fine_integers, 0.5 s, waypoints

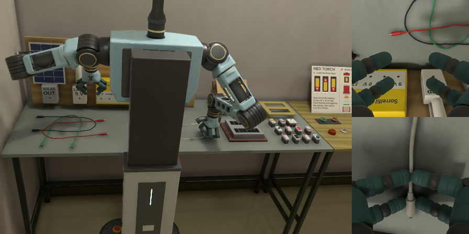R 236 -329 -7, -1 5 -100, 96 28 0, 0, tips 19 -6 110, 19 8 110, -19 13 108, -19 -13 108. L 355 250 176, 17 0 -99, 0 100 0, 40, tips 19 28 113, 19 -28 113, -19 -28 113, -19 28 113. Base. Camera -1074 146 874, 85 -19 -49, -16 -98 10
23628,-32909,-739,-18578,-24843,-468,0,1857,-618,11011,1857,763,11004,-1857,1299,10802,-1857,-1289,10801,35514,25045,17627,-8,29720,73,3991,1857,2781,11250,1857,-2830,11260,-1857,-2828,11261,-1857,2831,11260,0,0,0

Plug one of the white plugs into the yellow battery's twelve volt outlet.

23572,-32893,-1111,-18573,-24804,-466,0,1857,470,9972,1857,-902,9418,-1857,-404,9543,-1857,415,9543,35555,25023,17631,-6,29728,85,4008,1857,2808,11290,1857,-2838,11249,-1857,-2836,11250,-1857,2839,11249,-9,-3,1
